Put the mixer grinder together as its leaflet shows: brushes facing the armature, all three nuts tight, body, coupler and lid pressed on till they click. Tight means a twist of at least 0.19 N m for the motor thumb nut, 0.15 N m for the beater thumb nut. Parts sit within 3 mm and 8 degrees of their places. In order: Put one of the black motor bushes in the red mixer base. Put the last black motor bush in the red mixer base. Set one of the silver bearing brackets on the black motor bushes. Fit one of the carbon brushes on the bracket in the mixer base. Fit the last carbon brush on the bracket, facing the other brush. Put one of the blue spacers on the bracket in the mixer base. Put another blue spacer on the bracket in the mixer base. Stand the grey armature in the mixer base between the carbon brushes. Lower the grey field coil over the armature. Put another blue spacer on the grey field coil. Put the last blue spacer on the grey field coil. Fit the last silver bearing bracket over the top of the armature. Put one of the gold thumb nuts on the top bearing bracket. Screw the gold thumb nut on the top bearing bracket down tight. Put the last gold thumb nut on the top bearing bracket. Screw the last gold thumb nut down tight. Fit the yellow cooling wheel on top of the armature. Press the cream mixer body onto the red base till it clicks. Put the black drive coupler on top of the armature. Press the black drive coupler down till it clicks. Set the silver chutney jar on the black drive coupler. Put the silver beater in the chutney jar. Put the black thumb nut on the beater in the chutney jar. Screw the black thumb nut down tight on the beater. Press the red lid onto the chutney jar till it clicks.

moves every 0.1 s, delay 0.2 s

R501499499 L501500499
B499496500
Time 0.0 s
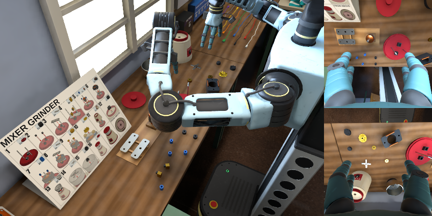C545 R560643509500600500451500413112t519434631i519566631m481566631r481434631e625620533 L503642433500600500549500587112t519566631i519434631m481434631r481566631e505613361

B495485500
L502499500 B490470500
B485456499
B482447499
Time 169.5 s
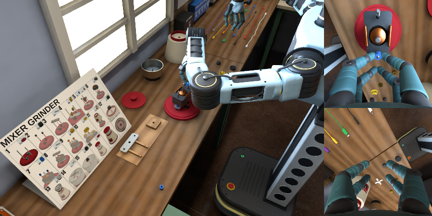C545 R598652563500600500544500410036t519474631i519526631m481526631r481474631e673614560 L534671466500600500423500564008t518512630i519488631m481493630r481504630e535619389

hold
L500499499
hold
Lt501492498i499514494
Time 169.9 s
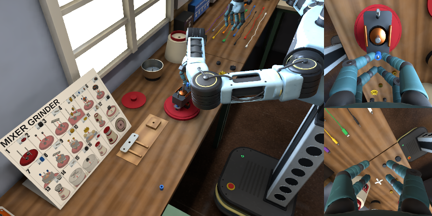C545 R598652563500600500544500410036t519474631i519526631m481526631r481474631e673614560 L534671466500600500423500564008t518512630i519488631m481493630r481504630e535619389

Li499514494
Li499514494
L500499499t500492497i499514494
L500498499i499514494
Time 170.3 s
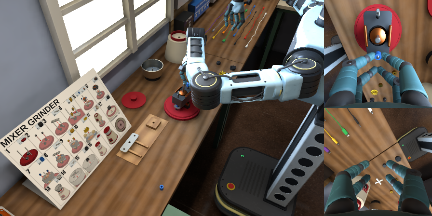C545 R598652563500600500544500410036t519474631i519526631m481526631r481474631e673614560 L534671466500600500423500564008t519512631i519488631m481493630r481504630e535619389

L501498499i499514494
L502498500i499514494
L502500500i499514494
L501503500i499514494
L501505499i498514494
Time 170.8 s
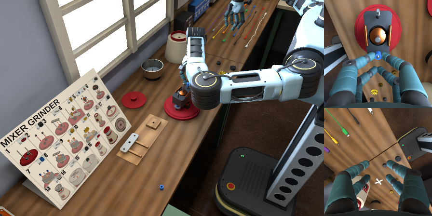C545 R598652563500600500544500410036t519474631i519526631m481526631r481474631e673614560 L534671466500600500423500564008t519512631i519488631m481493630r481504630e535619389

L501506499i498514494
Li498514494
L500498499i498514494
Li498514494
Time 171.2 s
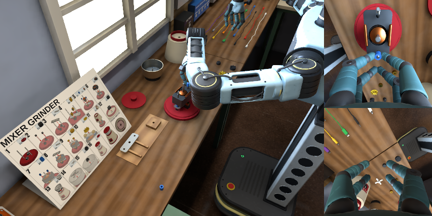C545 R598652563500600500544500410036t519474631i519526631m481526631r481474631e673614560 L534672466500600500423500564008t519512631i519488631m481493630r481504630e535620389

Li498514494
Li498514494
Li498514494
Li498514494
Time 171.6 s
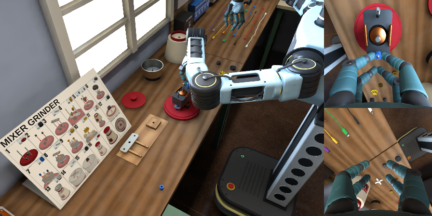C545 R598652563500600500544500410036t519474631i519526631m481526631r481474631e673614560 L534671466500600500423500564008t519512631i519488631m481493630r481504630e535620389

Li498514494
L501498499i498514494
L501497499i498514494
Li498514494
L500499498i498514494
L500502498i498514494
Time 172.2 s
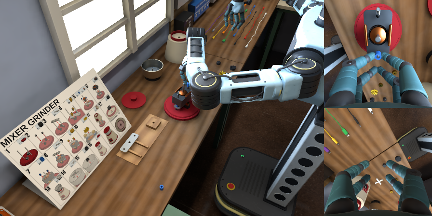C545 R598652563500600500544500410036t519474631i519526631m481526631r481474631e673614560 L534671466500600500423500564008t519512631i519488631m481493630r481504630e535619389

L500504498i498513494
L501505498i498513494
L501505499i498513494
L501503499i498514494
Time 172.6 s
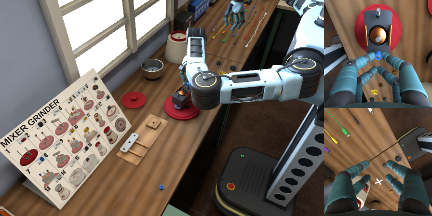C545 R598652563500600500544500410036t519474631i519526631m481526631r481474631e673614560 L534671466500600500423500564008t519512631i519488631m481493630r481504630e535620389

Li498514494
Li498513494
Li498513494
Li498513494
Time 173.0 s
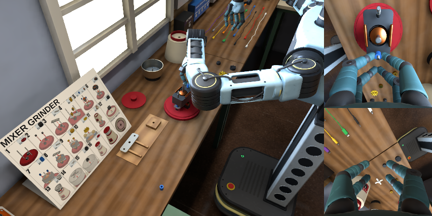C545 R598652563500600500544500410036t519474631i519526631m481526631r481474631e673614560 L534673466500600500423500564008t519512631i519488631m481493630r481504630e536620389

Li498513494
L500500499i498513495
L500501499i498513495
L500503499i498513495
L501504499i498514494
L501504499i498514494
L501504499i498514494
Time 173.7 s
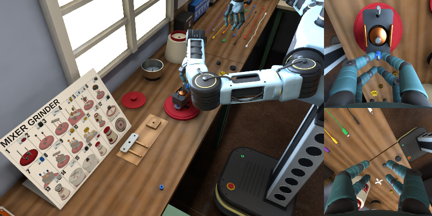C545 R598652563500600500544500410036t519474631i519526631m481526631r481474631e673614560 L534673466500600500423500564008t519512631i519488631m481493630r481504630e536620389

Li498514494
Lt500493497i498512495m500510495r500490495
Lt500497499i499505498m500504498r500496498
Lt500501500i500499500m500499500r500501500
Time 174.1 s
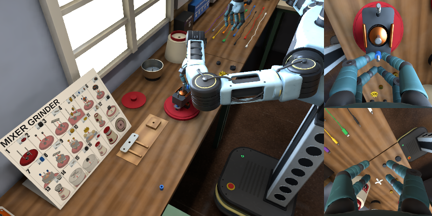C545 R598652563500600500544500410036t519474631i519526631m481526631r481474631e673614560 L534674466500600500423500564008t519512631i519488631m481493630r481504630e536621389

Lt500503500i500497500m500497500r500503500
Lt500505500i500495500m500495500r500505500
Lt500508500i500492500m500491500r500512500
Lt500504500i500495500m500491500
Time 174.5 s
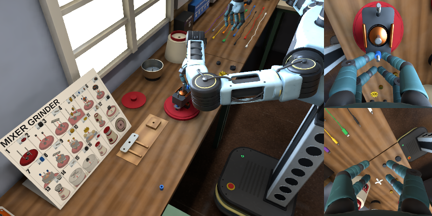C545 R598652563500600500544500410036t519474631i519526631m481526631r481474631e673614560 L534674466500600500423500564012t519514631i519485631m481491631r481507631e536621389

Li500498500r500509500
hold
hold
L500496498
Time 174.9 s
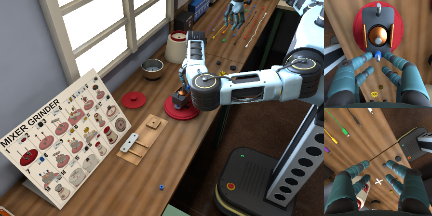C545 R598652563500600500544500410036t519474631i519526631m481526631r481474631e673614560 L534674466500600500423500564023t519519631i519480631m481482631r481517631e536621389

L500491498501500501500
L500481497
L500472495501501501500
L498464487500504500500
L496461477500508500500t500501500i500499500m500499500r500501500
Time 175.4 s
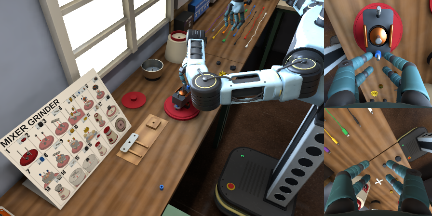C545 R598652563500600500544500410036t519474631i519526631m481526631r481474631e673614560 L534672465499600500423499564022t519519631i519481631m481481631r481519631e536620389

L492467462499513500500
L489477448499517500500
L487491437499521499500
L485504431499523499500
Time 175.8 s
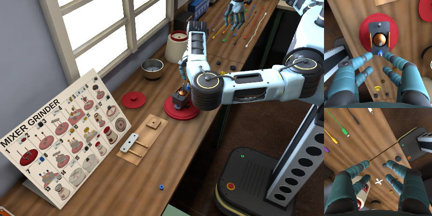C545 R598652563500600500544500410036t519474631i519526631m481526631r481474631e673614560 L533661460499600501428498569023t519520631i519480631m481481631r481519631e535615383

L485514428499525499500
L484520428499525500500
L484522428499525500500
L484523428499524500500
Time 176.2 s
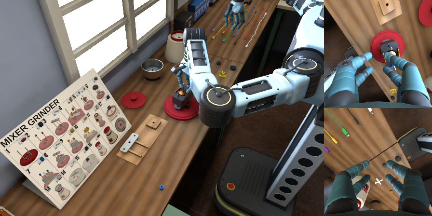C545 R598652563500600500544500410036t519474631i519526631m481526631r481474631e673614560 L528660440499600501446499584024t519520631i519480631m481480631r481520631e540615364

L484524428499524500500
L484524428499524500500
L483524429500524500500
L483523429500524501500
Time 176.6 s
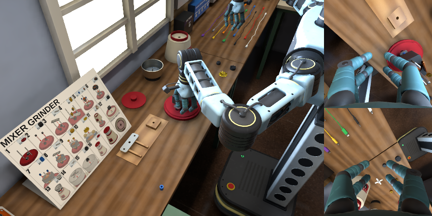C545 R598652563500600500544500410036t519474631i519526631m481526631r481474631e673614560 L523668417500600501470499595024t519520631i519480631m481480631r481520631e551614346

L483523429500524501500
L483523429499525501500
L482523429499525501500
L482523430499525501500
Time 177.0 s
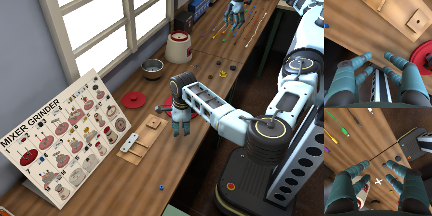C545 R598652563500600500544500410036t519474631i519526631m481526631r481474631e673614560 L517675395500600501496499600024t519520631i519480631m481480631r481520631e564610334

L482523429499524501500
L482522430499524501500e513498492
L484521436499522500500
L485518444499519500500
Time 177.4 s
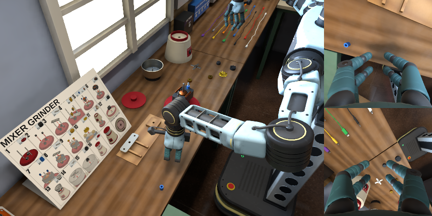C545 R598652563500600500544500410036t519474631i519526631m481526631r481474631e673614560 L511683373500600501523499597024t519520631i519480631m481480631r481520631e571607329

L489514457499515501500
L493510470499511501500
L496505483
L499502492
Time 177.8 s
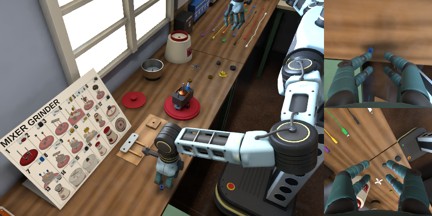C545 R598652563500600500544500410036t519474631i519526631m481526631r481474631e672614560 L506689354500600501544499590024t519520631i519480631m481480631r481520631e573607328

hold
hold
hold
hold
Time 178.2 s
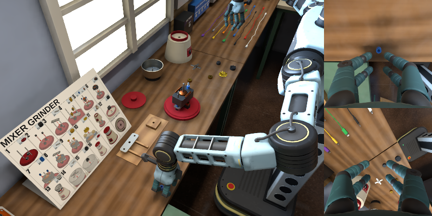C545 R598652563500600500544500410036t519474631i519526631m481526631r481474631e672614560 L505691350500600500549500587024t519520631i519480631m481480631r481520631e573607328

hold
L501499501
L502499502
hold
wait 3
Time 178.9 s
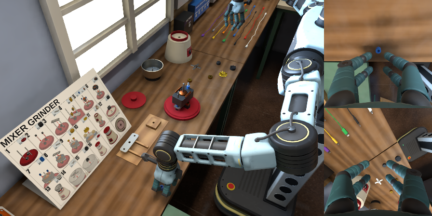C545 R598652563500600500544500410036t519474631i519526631m481526631r481474631e672614560 L505691350499600500549500587024t519520631i519480631m481480631r481520631e573607328

L500502500
L500505500
L500510500
L501514501
L501516501
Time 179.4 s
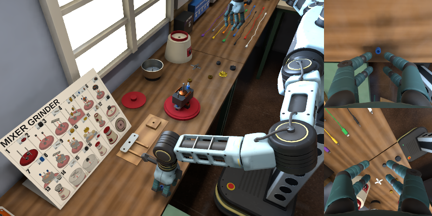C545 R598652563500600500544500410036t519474631i519526631m481526631r481474631e672614560 L505692350499600500549500587024t519520631i519480631m481480631r481520631e573607328

L500516500
L500512500
L501508500
L501504500
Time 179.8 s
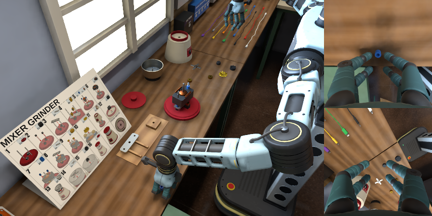C545 R598652563500600500544500410036t519474631i519526631m481526631r481474631e672614560 L505697350500600500549500587024t519520631i519480631m481480631r481520631e571608329

hold
hold
hold
Lt500495500i500505500m500504500r500496500
hold
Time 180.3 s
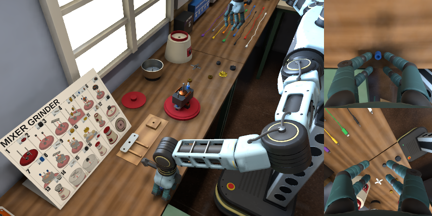C545 R598652563500600500544500410036t519474631i519526631m481526631r481474631e672614560 L505699350499600500549500587024t519520631i519480631m481480631r481520631e570609330

Lt500495500i500505500r500496500
Lt500495500i500505500m500504500r500496500
Lt500495500i500505500m500504500r500496500
Lt500495500i500505500r500496500
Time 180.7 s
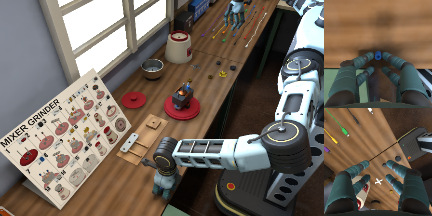C545 R598652563500600500544500410036t519474631i519526631m481526631r481474631e672614560 L505699350499600500549500587014t519515631i519484631m481484631r481516631e570609330

Lt500499500i500501500m500504501r500496501
Lt500500499i500500499m500504500r500496500
Li500500499m500504500r500495500
Lm500505500r500495500
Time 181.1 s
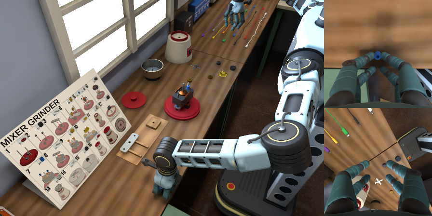C545 R598652563500600500544500410036t519474631i519526631m481526631r481474631e672614560 L505698350499600500549500587010t519513632i519486632m481488631r481512631e570609330

Lm500505500r500495500
Lr500496500
Lt500498500i500504499m500502499r500497499
Lt500495498i500509497m500507496r500493496
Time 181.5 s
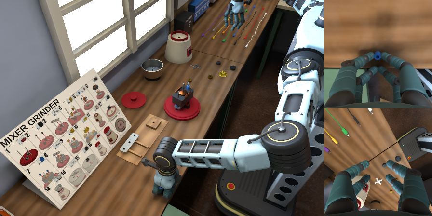C545 R598652563500600500544500410036t519474631i519526631m481526631r481474631e672614560 L505699350499600500549500587011t519513631i519485631m481493631r481507631e570609330

Lt500492497i500514495m500511494r500488494
Lm500512494r500488494
Lt500492497i500513495r500488494
hold
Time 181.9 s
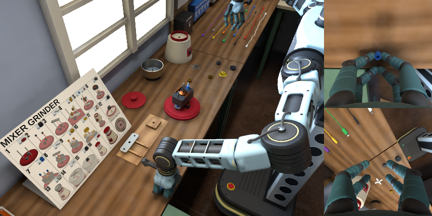C545 R598652563500600500544500410036t519474631i519526631m481526631r481474631e672614560 L505699350499600500549500587008t519512630i519487631m481494630r481505631e570609330

hold
L501497500501500500500
L501494501
L502487503501501500500
L503480507500503500500
L504472517500507500500
L505467528500511500500
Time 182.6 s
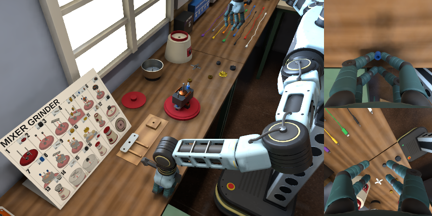C545 R598652563500600500544500410036t519474631i519526631m481526631r481474631e672614560 L505697351499600501549499587008t519512630i519487631m481494630r481505631e571608329

L508465542500516500500
L509465553500520500500
L511466559500523500500
L511467563500525499500
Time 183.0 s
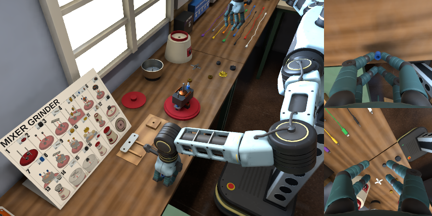C545 R598652563500600500544500410036t519474631i519526631m481526631r481474631e672614560 L506688358499600501557500582008t519512630i519487631m481494630r481505631e573607329

L511469564500526499500
L511471566500526499500
L511474567500526500500
L511475567501526500500
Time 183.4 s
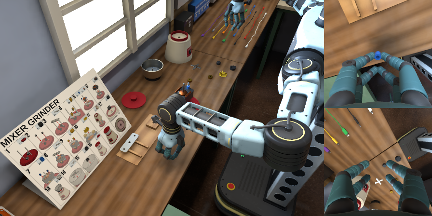C545 R598652563500600500544500410036t519474631i519526631m481526631r481474631e672614560 L509677377500600500577500564008t519512630i519487631m481494630r481505631e569608331

L511478568501526500500e464510529
L511479567501526500500e463507534
L511481568500526500500
L511482568500526500500
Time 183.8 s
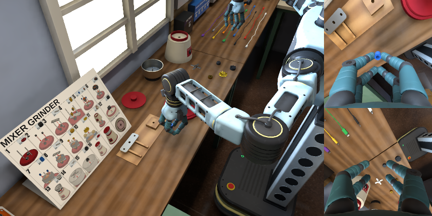C545 R598652563500600500544500410036t519474631i519526631m481526631r481474631e672614560 L512669399500600501592500540008t519512630i519487631m481494630r481505631e559612337

L511484569500526500500
L510486568501525500500
L509488562501523500500
L508491554501520500500
